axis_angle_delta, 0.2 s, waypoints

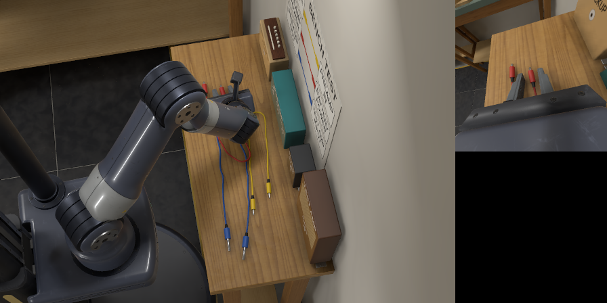R 409 328 16, -3 76 -65, 100 5 1, 30. Camera 276 -509 1538, 7 40 -91, 98 -21 -2

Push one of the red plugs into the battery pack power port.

position: 0.0 0.0 0.0; rotation: -0.09 0.08 0.99 0.4; gripper: 0.0
